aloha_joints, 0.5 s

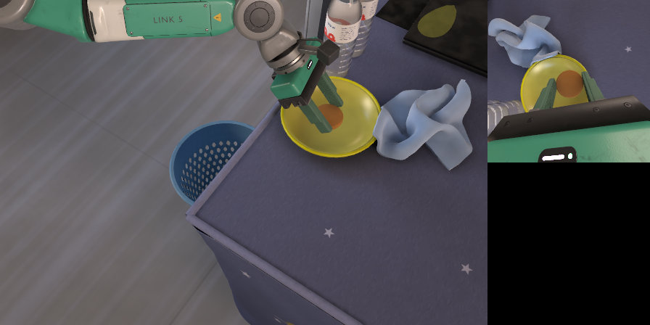R joints 59 47 -99 94 24 -55 -142, 575 25 761, 59 10 -80, 17 -98 0, 49. Torso joints 165. Camera 748 -438 1384, -33 41 -85, 82 57 -4
[1.022, 0.820, -1.732, 1.634, 0.425, -0.956, -2.476, 0.45, 0.165]

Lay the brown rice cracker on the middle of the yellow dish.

[0.979, 0.786, -1.759, 1.628, 0.379, -0.945, -2.456, 0.41, 0.165]
